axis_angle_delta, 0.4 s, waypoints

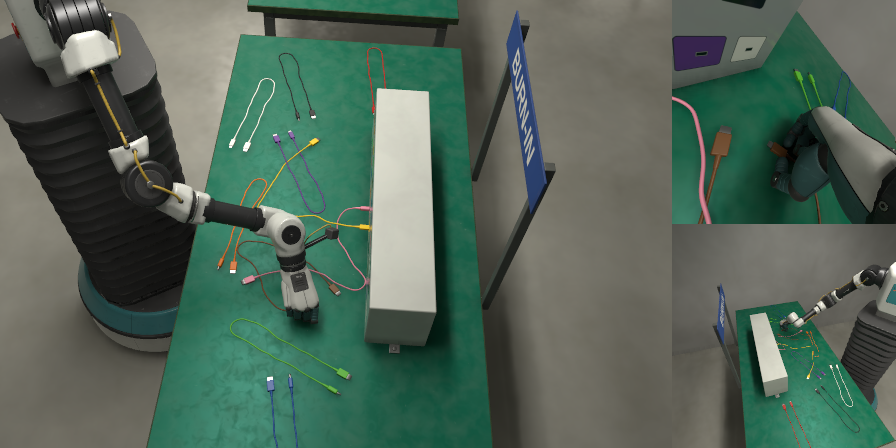R 251 -681 -5, 0 0 -100, -16 -99 0, 6, tips 17 31 106, 18 62 107, 6 43 74, -10 40 66, -21 39 60. Base. Camera -49 -1307 1344, 29 50 -82, 88 -47 3

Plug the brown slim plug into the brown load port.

position: -0.1 0.2 -0.3; rotation: 0.76 0.21 -0.61 0.4; gripper: 0.0; thumb: 0.0 0.4 0.0; index: 0.0 -0.6 0.1; middle: 0.0 0.1 -0.1; ring: 0.0 0.0 0.0; little: 0.0 0.0 -0.1
base: 0.0 0.0 0.0
